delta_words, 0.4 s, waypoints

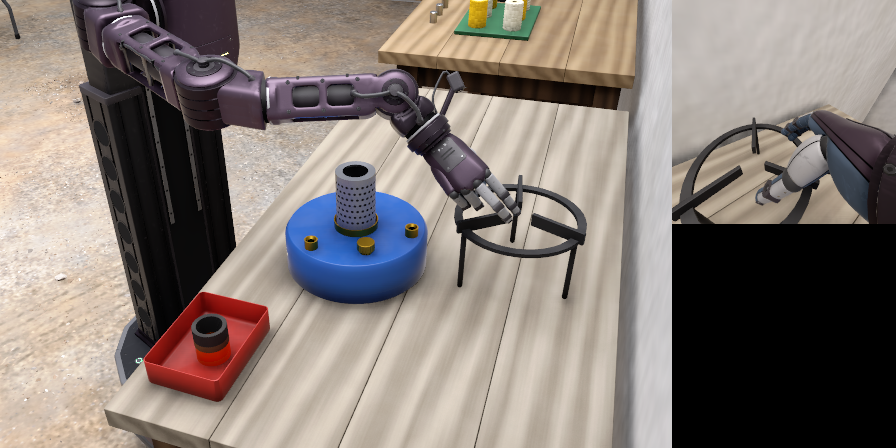R 209 525 848, 57 80 18, 30 0 -95, 75, tips 13 -4 105, 20 83 105, 5 83 105, -8 34 55, -18 33 50. Base. Camera 1474, -2 55 83, 100 3 0

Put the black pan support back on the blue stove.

R left 1 down 1 near 1 tipaway 0 open 1t500499500i500501500m500500500r500500500l500500500
